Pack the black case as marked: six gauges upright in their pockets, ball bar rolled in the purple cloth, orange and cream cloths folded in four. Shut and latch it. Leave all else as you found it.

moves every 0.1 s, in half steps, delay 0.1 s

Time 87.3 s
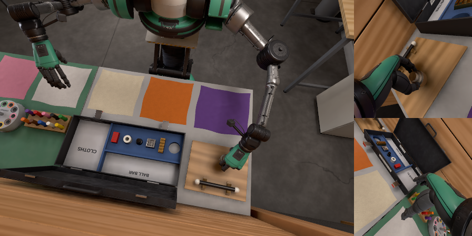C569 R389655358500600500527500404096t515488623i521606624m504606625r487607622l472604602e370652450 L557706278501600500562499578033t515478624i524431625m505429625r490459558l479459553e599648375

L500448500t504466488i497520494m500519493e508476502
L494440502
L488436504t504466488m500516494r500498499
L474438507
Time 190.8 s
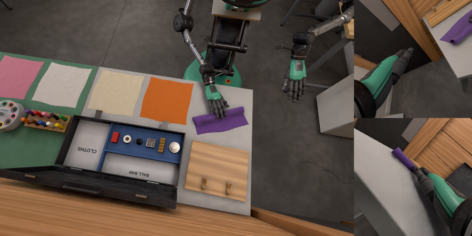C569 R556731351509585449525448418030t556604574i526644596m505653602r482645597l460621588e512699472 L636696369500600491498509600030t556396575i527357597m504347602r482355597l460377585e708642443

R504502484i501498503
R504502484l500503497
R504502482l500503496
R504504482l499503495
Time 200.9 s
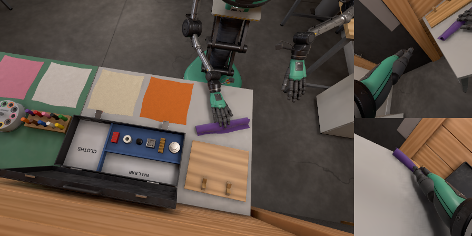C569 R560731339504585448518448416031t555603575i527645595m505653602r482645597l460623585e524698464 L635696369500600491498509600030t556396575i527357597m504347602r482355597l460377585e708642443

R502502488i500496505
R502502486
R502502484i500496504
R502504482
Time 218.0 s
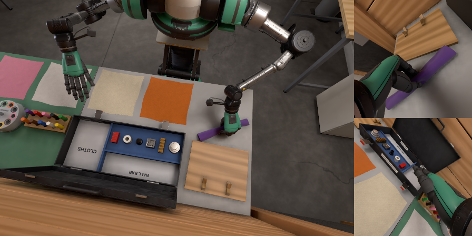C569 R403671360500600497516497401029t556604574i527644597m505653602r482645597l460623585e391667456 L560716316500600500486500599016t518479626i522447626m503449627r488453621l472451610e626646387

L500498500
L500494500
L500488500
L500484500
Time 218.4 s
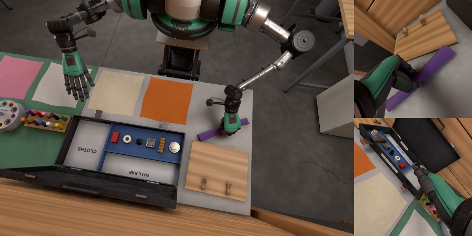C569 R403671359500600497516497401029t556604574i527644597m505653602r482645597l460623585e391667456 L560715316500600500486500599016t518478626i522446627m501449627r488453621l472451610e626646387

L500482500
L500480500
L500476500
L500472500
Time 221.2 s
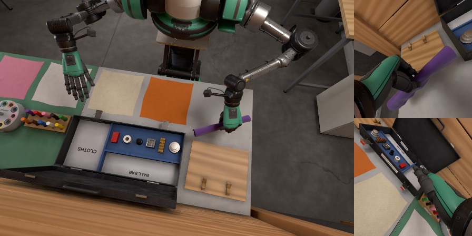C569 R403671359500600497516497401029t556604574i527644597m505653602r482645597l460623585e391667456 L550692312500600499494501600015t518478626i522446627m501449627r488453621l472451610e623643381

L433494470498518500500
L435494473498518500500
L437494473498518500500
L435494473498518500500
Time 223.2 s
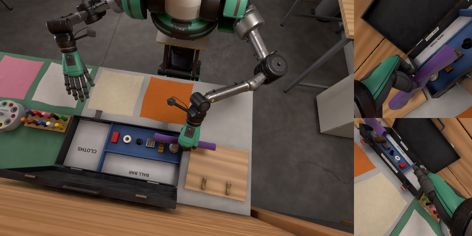C569 R403671359500600497516497401029t556604574i527644597m505653602r482645597l460623585e391667456 L508690294499600495533505594015t518478626i522446627m501449628r488454621l472451610e594648358

hold
B500497500
B500487501
B500473503
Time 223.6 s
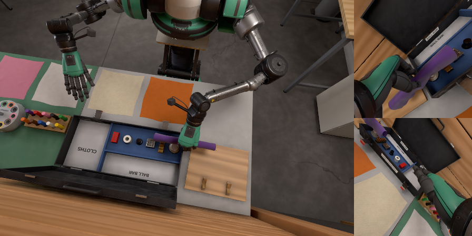C569 R403671360499600497516497401029t556604574i527644597m505653602r482645597l460623585e390667456 L507690294498600495533505594015t518478626i522446627m501449628r488454621l472451610e592648358

B500460505
B500452506
B500450505
B499452505
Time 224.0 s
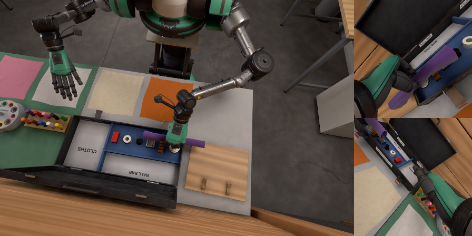C569 R385671362500600497517497402029t556604574i527644597m505653602r482645597l460623585e372667458 L491690297499600495532505595015t518478626i522446627m501449628r488454621l472451610e576648363

B499460504
L506498500 B500471504
B500486502
hold
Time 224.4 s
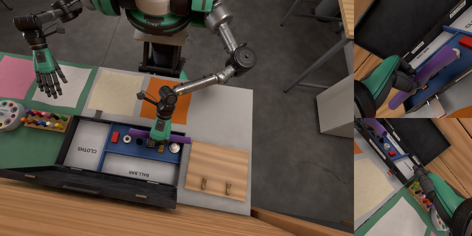C569 R373672363500600497518497402029t556604574i527644597m505653602r482645597l460623585e360667459 L480689300499600495531505595015t518478626i522446627m501449628r488454621l472451610e565648366

hold
L508498500500500502500
hold
L494498502
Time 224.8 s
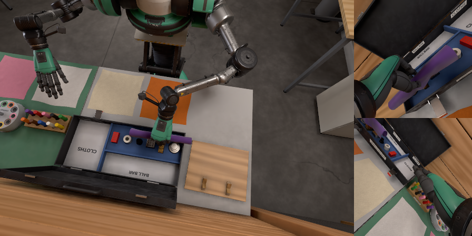C569 R375671363500600497518497402029t556604574i527644597m505653602r482645597l460623585e360667459 L482690300498600495531505595015t518478626i522446627m501449628r488454621l472451610e565648366

hold
hold
hold
hold
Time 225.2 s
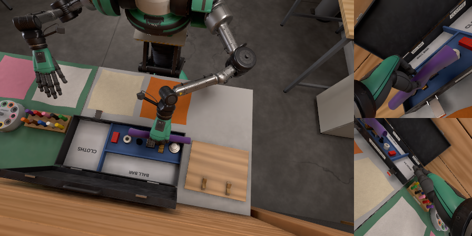C569 R374671363500600497518497402029t556604574i527644597m505653602r482645597l460623585e360667459 L481690300498600495531505595015t518478626i522446627m501449628r488454621l472451610e565648366

hold
hold
hold
hold
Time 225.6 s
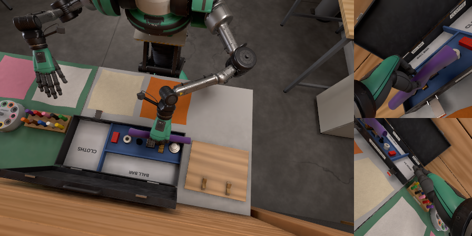C569 R374671363500600497518497402029t556604574i527644597m505653602r482645597l460623585e360667459 L481690300498600495531505595015t518478626i522446627m501449628r488454621l472451610e565648366

L485498478
L469500455500502500500
L457500441
L457500439
L459498441
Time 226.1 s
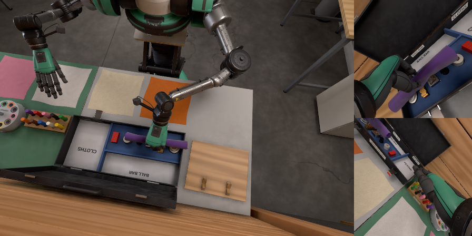C569 R374671363500600497518497402029t556604574i527644597m505653602r482645597l460623585e360667459 L475690291499600496532504595015t518478626i522446627m501449628r488454621l472451610e554648362

L461498441498502500500
L461498441
L461498443498502500500
L467504449
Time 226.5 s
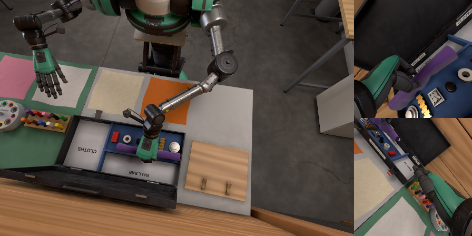C569 R374671363500600497518497402029t556604574i527644597m505653602r482645597l460623585e360667459 L467691280499600496532504595015t518478626i522446627m501449628r488454621l472451610e540647358

L475510459
L485518470
L491520476
L496516486
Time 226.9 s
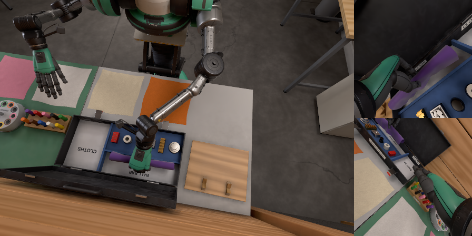C569 R374671363500600497518497402029t556604574i527644597m505653602r482645597l460623585e360667459 L462693272499600496533504594015t518478626i522446627m501449628r488454621l472451610e530647358

hold
hold
hold
hold
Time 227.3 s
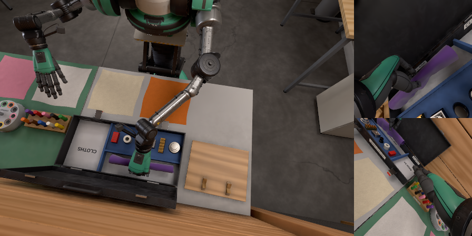C569 R374671363500600497518497402029t556604574i527644597m505653602r482645597l460623585e360667459 L462695271499600495533505594015t518478626i522446627m501449628r488454621l472451610e529647358

hold
hold
hold
L500504500
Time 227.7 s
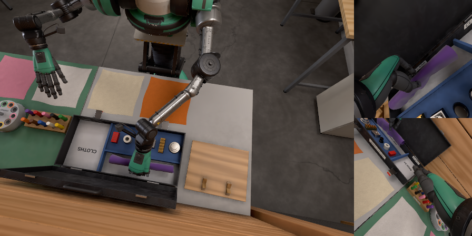C569 R374671363500600497518497402029t556604574i527644597m505653602r482645597l460623585e360667459 L462695271499600495533505594015t518478626i522446627m501449628r488454621l472451610e529647358

L500508500
L500512500
L500510500
L500510500500502500500
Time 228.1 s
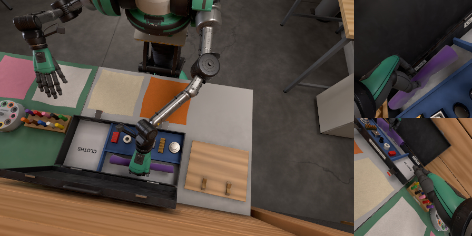C569 R374671363500600497518497402029t556604574i527644597m505653602r482645597l460623585e360667459 L462697271499600495533505594015t518478626i522446627m501449628r488454621l472451610e529648358

L500510500
L500510500
L498510502e500498500
L498510502
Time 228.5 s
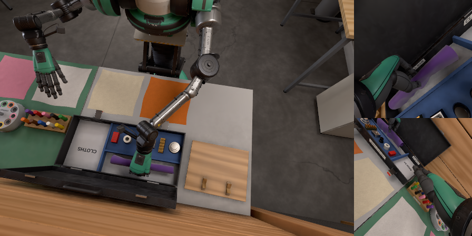C569 R374671363500600497518497402029t556604574i527644597m505653602r482645597l460623585e360667459 L462700271499600495534505594015t518478626i522446627m501449628r488454621l472451610e528649359

L500510500
L502510500
L502510500
L500510500
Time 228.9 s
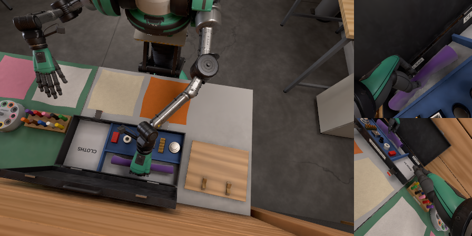C569 R374671363500600497518497402029t556604574i527644597m505653602r482645597l460623585e360667459 L462702270498600495533505594015t518478626i522446627m501449628r488454621l472451610e528649359

L500512500
L500512502
L500510502
L500510500
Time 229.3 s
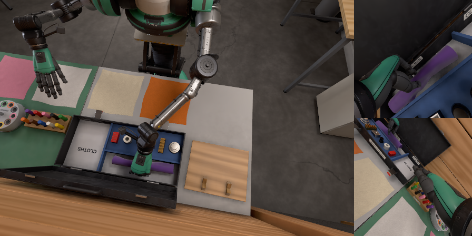C569 R374671363500600497518497402029t556604574i527644597m505653602r482645597l460623585e360667459 L462705271499600495533505594015t518478626i522446627m501449628r488454621l472451610e528651359

L500510500
L500510502
L500510502
L502510502
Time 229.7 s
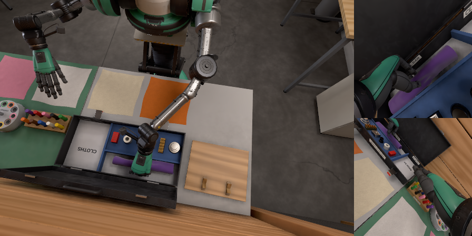C569 R374671363500600497518497402029t556604574i527644597m505653602r482645597l460623585e360667459 L461707271499600495533505594015t518478626i522446627m501449628r488454621l472451610e527652359

L502510502
L502510502
L500512502
L500510502
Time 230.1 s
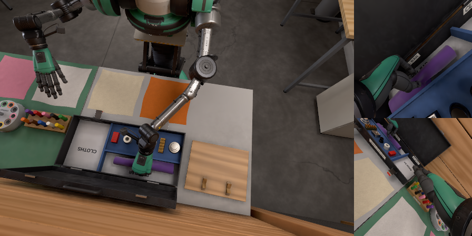C569 R374671363500600497518497402029t556604574i527644597m505653602r482645597l460623585e360667459 L462710271498600495533505594015t518478626i522446627m501449628r488454621l472451610e527653360

L500510502
hold
hold
hold
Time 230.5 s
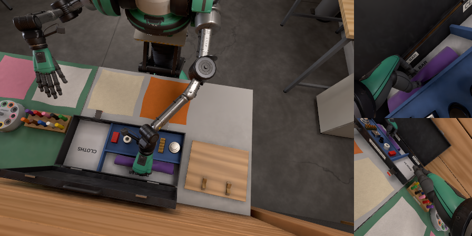C569 R374671363500600497518497402029t556604574i527644597m505653602r482645597l460623585e360667459 L462711271499600495533505594015t519478626i522446627m501449628r488454621l472451610e527653360

hold
hold
L500500500
hold
L500502500500500502500
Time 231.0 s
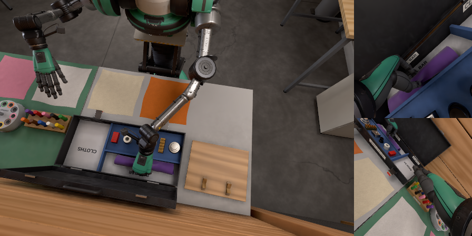C569 R374671363500600497518497402029t556604574i527644597m505653602r482645597l460623585e360667459 L462711271499600495533505594015t519478626i522446627m501449628r488454621l472451610e527653360

hold
L502502500
hold
hold
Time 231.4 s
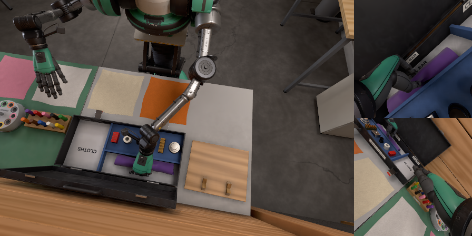C569 R374671363500600497518497402029t556604574i527644597m505653602r482645597l460623585e360667459 L462712271498600495533505594015t519477626i522446627m501449628r488454621l472451610e527654360

L500500502
hold
hold
hold
Lt499463488i497520492m504511494r500499500
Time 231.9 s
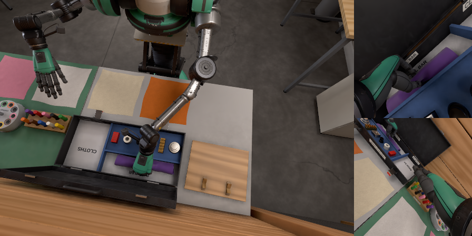C569 R374671363500600497518497402029t556604574i527644597m505653602r482645597l460623585e360667459 L462712271498600495533505594015t519477626i522446627m501449628r488454621l472451610e527654360

Lt498474493i499506498m503503496r499492501l499495500
L500498502t497489497i499494499m501490497r499486501l498487501
Lt497496498i499487499m500487499r500484501l500484500
L502502502t498500499i498486499m501486499r501489500l500488500
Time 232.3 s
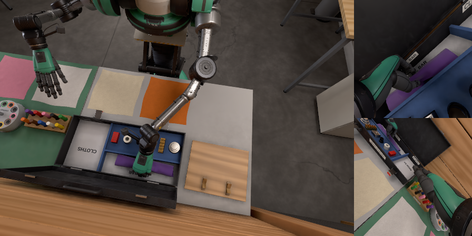C569 R374671363500600497518497402029t556604574i527644597m505653602r482645597l460623585e360667459 L462712272498600495533505594017t516471624i522439627m503440625r487441622l471439610e527654360

Li498489497r500491500l501494499
Li498497499m500496499r500495500l501495499
Li500502500m500497500
hold
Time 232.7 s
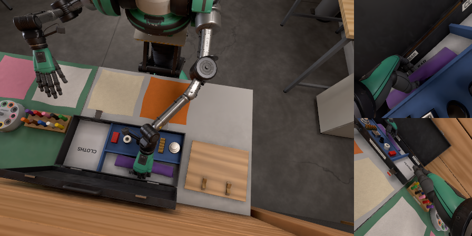C569 R374671363500600497518497402029t556604574i527644597m505653602r482645597l460623585e360667459 L462712272498600495533505594027t515474624i521431625m504434625r488433622l472431609e528654360

Lm500497501
hold
hold
L500498500
hold
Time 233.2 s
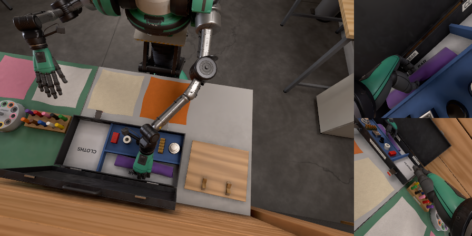C569 R374671363500600497518497402029t556604574i527644597m505653602r482645597l460623585e360667459 L462712272498600495533505594027t515474624i521433626m504431626r488432622l473430609e528654360

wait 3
Lm500501500
hold
hold
L500490502m500501500
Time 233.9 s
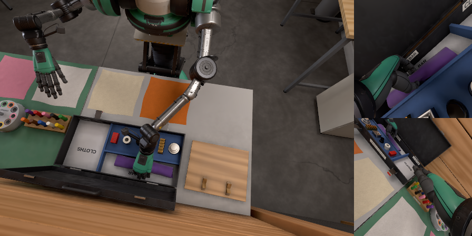C569 R374671363500600497518497402029t556604574i527644597m505653602r482645597l460623585e360667459 L462712272498600495533505594027t515474624i521433626m504432626r488432622l473430609e528654360

L500480502500498498500
L502466504
L500460504
L502456504
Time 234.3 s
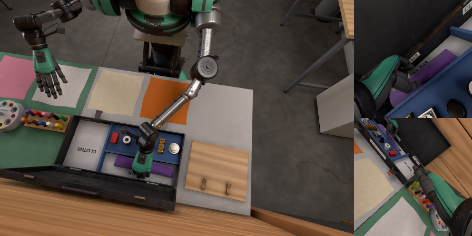C569 R374671363500600497518497402029t556604574i527644597m505653602r482645597l460623585e360667459 L462706272499600495533505594026t515474624i521433626m504433626r488432622l473430609e529652359

L502454506t500502500i500497500m500497500r500497500l500497500
L502446514t500505500i500495500m500495500r500495500l500495500e526476495
L504438522t500502500i500498500m500498500r500498500l500498500e534472495
L505436534t500506500i500494500m500495500r500494500l500494500
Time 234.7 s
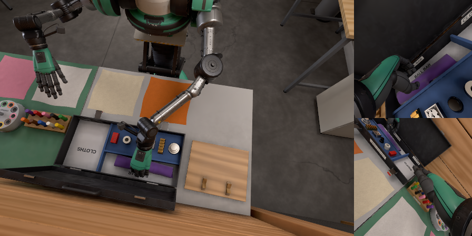C569 R374671363500600497518497402029t556604574i527644597m505653602r482645597l460623585e360667459 L462696275499600495533505594033t515477624i521429626m504429626r488429622l472427609e534648358

L507438544t500502500i500498500m500498500r500498500l500498500
L509442554t500507500i500493500m500493500r500493500l500493500
L509446556t500511500i500490500m500489500r500490500l500491500
L507464538r500490500l501493500
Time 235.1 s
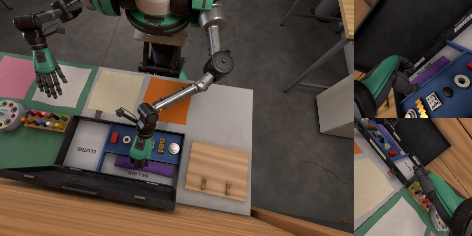C569 R374671363500600497518497402029t556604574i527644597m505653602r482645597l460623585e360667459 L464684284499600495533505594048t515485625i521421626m504421626r488421622l472419609e543645358

hold
L500500502l500497500
Li500499500
hold
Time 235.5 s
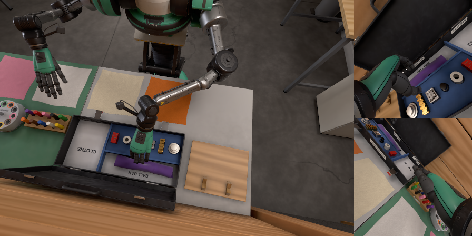C569 R374671363500600497518497402029t556604574i527644597m505653602r482645597l460623585e360667459 L464682286499600495533505594060t515491624i521416626m504416626r487415622l473413609e545644359

B498501498
B494505493
B486511486
B478517477
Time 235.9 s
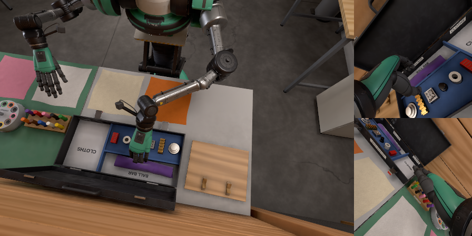C569 R374672366500600497516497401029t556604574i527644597m505653602r482645597l460623585e362667463 L463683288499600496534504594060t515491624i521416626m504416626r487415622l473413609e545644359

B471522470
B465528463
B460533457
B456536452
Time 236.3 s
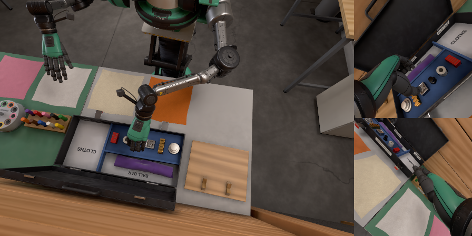C569 R379672389500600497507497400029t556604574i527644597m505653602r482645597l460623585e377667486 L460682302499600496543505590060t515491624i521416626m504416626r487415622l473413609e549644365

B453539449
B451541447
B449542445
B449542445
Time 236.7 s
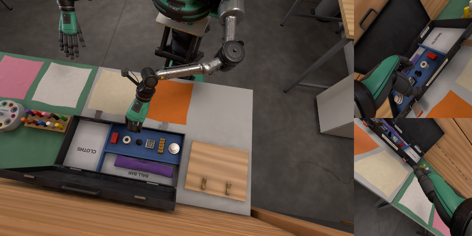C569 R391671420499600497492497400029t556604574i527644597m505653602r482645597l460623585e402667517 L458682323498600496556505583060t515491624i521416626m504416626r487415622l473413609e555644372

B450541446
B453539449
B457536453
B461532458
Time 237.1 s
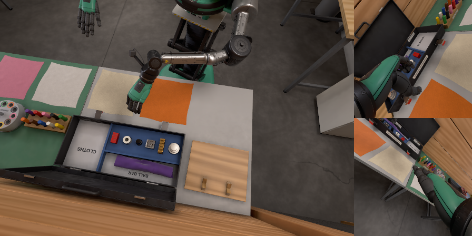C569 R407671449499600497478497403029t556604574i527644597m505653602r482645597l460623585e432667543 L460682344497600496567505574060t515491624i521416626m504416626r487415622l473413609e562644378

B466527463
B472522470
B479516478
B487510486
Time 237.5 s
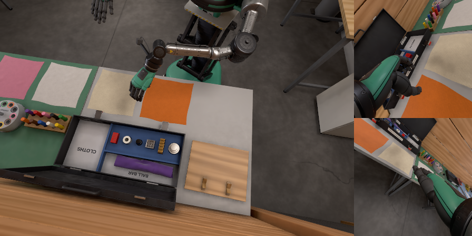C569 R419671466498600497469497405029t556604574i527644597m505653602r482645597l460623585e451667557 L462682356497600496574505567060t515491624i521416626m504416626r487415622l473413609e566644381

hold
hold
hold
hold
